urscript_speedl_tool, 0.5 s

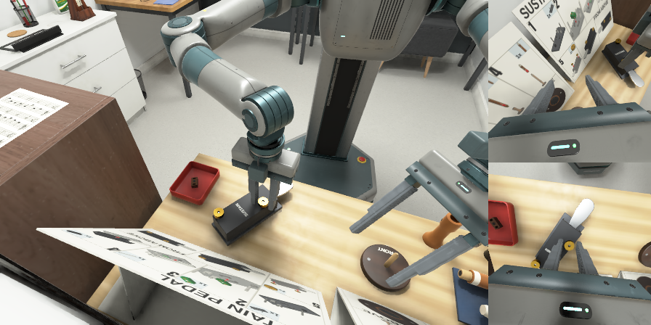R 29 521 360, 0 100 0, 90 0 -43, 33. L 197 407 179, -61 76 -21, -33 -1 94, 80. Base. Camera 590, -2 73 68, 100 3 0

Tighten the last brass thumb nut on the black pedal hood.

speedl(in_tool([0.000, -0.001, 0.000, -0.01, 0.00, -0.73]), a=5) # right
rq_move(254) # right
speedl(in_tool([0.000, 0.000, 0.000, 0.00, 0.00, 0.00]), a=5) # left
rq_move(95) # left
set_base([0.000, 0.000, 0.000])
